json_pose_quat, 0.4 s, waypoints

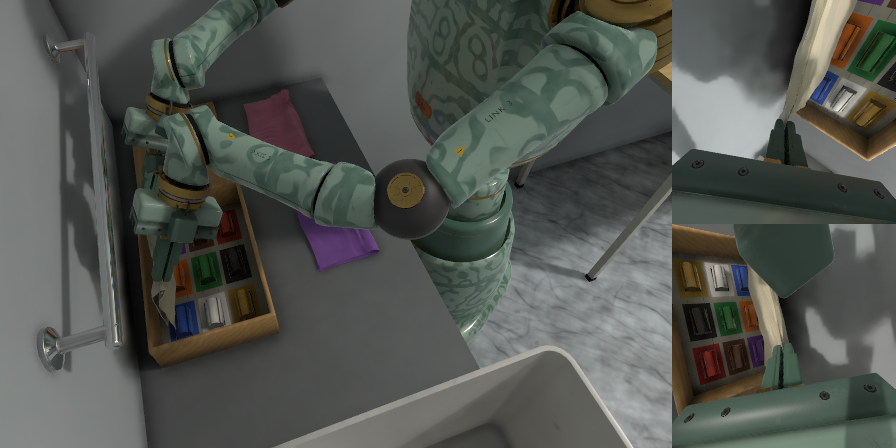R 651 -18 180, 51 32 -80, 85 -3 53, 2. L 656 161 182, 50 33 -80, -85 3 -52, 2. Base. Camera 540 583 782, -21 -55 -81, -94 35 -1
{"right": {"position": [0.651, -0.018, 0.180], "rotation": [0.080, 0.649, 0.691, 0.307], "gripper": 0.002}, "left": {"position": [0.656, 0.161, 0.182], "rotation": [0.305, -0.693, 0.649, -0.075], "gripper": 0.002}, "base": [0.000, 0.000, 0.000]}

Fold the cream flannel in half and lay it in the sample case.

{"right": {"position": [0.665, -0.018, 0.160], "rotation": [0.086, 0.646, 0.692, 0.310], "gripper": 0.000}, "left": {"position": [0.671, 0.162, 0.161], "rotation": [0.311, -0.693, 0.646, -0.080], "gripper": 0.000}}
